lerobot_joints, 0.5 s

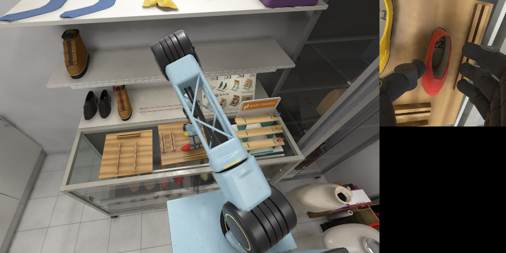R joints -19 61 -18 106 -147 -33 -29, 601 35 972, -24 -2 -97, -97 -9 24, 48, tips 0 -37 176, 30 34 178, 0 34 178, -30 34 178. Torso joints 817. Base. Head -12 53. Camera 13 189 1960, 58 -12 -80, -20 -98 0
{"j1.pos": -18.7, "j2.pos": 61.3, "j3.pos": -18.5, "j4.pos": 106.3, "j5.pos": -147.2, "j6.pos": -32.5, "j7.pos": -28.6, "grip.pos": 31, "thumb_x.pos": 0.0, "thumb_y.pos": -36.8, "thumb_z.pos": 175.8, "index_x.pos": 30.3, "index_y.pos": 34.4, "index_z.pos": 178.0, "middle_x.pos": 0.0, "middle_y.pos": 34.2, "middle_z.pos": 177.8, "ring_x.pos": -30.3, "ring_y.pos": 34.4, "ring_z.pos": 177.8, "t1.pos": 817.1, "forward.pos": 0.0, "left.pos": 0.0, "turn_left.pos": 0.0, "pan.pos": -11.8, "tilt.pos": 53.3}

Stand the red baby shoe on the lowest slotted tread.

{"j1.pos": -20.3, "j2.pos": 64.8, "j3.pos": -20.4, "j4.pos": 104.8, "j5.pos": -141.6, "j6.pos": -32.4, "j7.pos": -32.9, "grip.pos": 31, "thumb_x.pos": 0.0, "thumb_y.pos": -36.5, "thumb_z.pos": 175.7, "index_x.pos": 30.3, "index_y.pos": 34.6, "index_z.pos": 177.9, "middle_x.pos": 0.0, "middle_y.pos": 34.4, "middle_z.pos": 177.8, "ring_x.pos": -30.3, "ring_y.pos": 34.8, "ring_z.pos": 177.8, "t1.pos": 816.6, "forward.pos": 0.0, "left.pos": 0.0, "turn_left.pos": 0.0, "pan.pos": -11.8, "tilt.pos": 53.3}
